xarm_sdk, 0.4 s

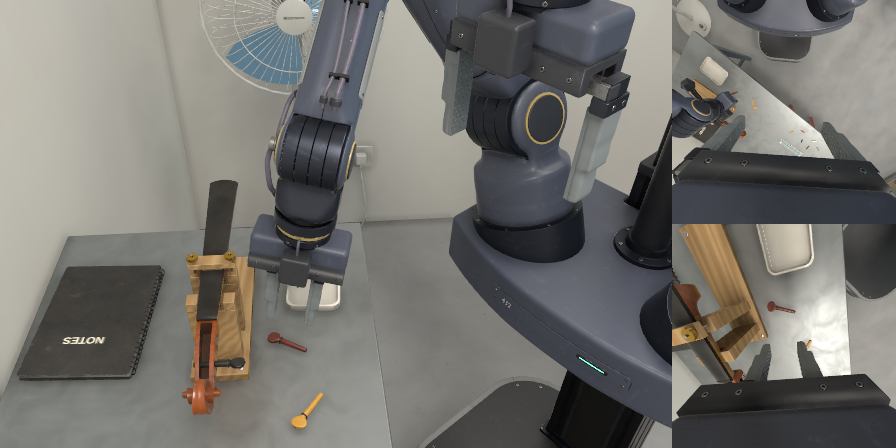R 457 -201 111, 17 -5 -98, -67 72 -15, 37. L 377 14 420, 0 0 -100, 0 100 0, 110. Camera 743 254 687, -48 -61 -63, -78 62 -1
right.set_servo_cartesian([457.0, -201.1, 111.0, -171.1, 5.1, -136.2])
right.set_gripper_position(286)
left.set_servo_cartesian([376.9, 14.1, 420.1, 179.9, -0.1, -179.9])
left.set_gripper_position(850)

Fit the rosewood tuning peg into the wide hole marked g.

right.set_servo_cartesian([446.1, -212.6, 95.8, -174.8, 7.1, -166.4])
right.set_gripper_position(291)
left.set_servo_cartesian([377.0, 14.1, 420.1, 180.0, -0.1, -179.9])
